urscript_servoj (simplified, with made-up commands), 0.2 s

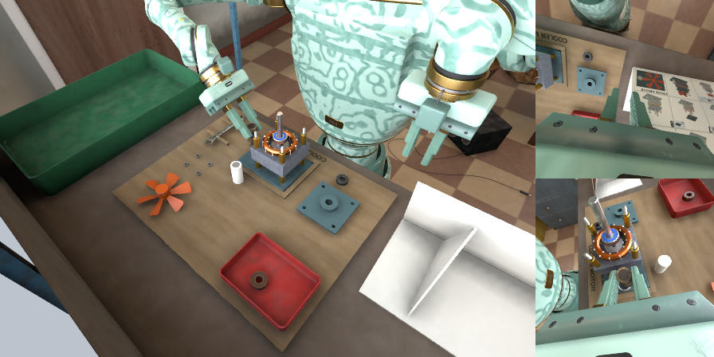R joints 97 57 -92 130 -95 51 -36, 407 -71 915, 2 71 -71, 100 -2 1, 23. L joints 150 65 -114 137 151 -110 103, 354 261 1011, 1 0 -100, -1 100 0, 21. Torso joints 226. Base. Camera 777 320 1375, -47 -44 -76, -66 75 -3
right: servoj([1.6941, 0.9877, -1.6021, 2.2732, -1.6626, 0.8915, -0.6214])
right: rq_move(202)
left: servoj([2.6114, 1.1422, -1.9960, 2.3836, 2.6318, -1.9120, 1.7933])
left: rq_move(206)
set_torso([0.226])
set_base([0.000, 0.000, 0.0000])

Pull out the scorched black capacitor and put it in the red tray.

right: servoj([1.7535, 0.9545, -1.6044, 2.1719, -1.6098, 0.9025, -0.6218])
right: rq_move(254)
left: servoj([2.6171, 1.1426, -1.9948, 2.3830, 2.6385, -1.9159, 1.7948])
set_torso([0.224])
set_base([0.000, 0.000, -0.0001])
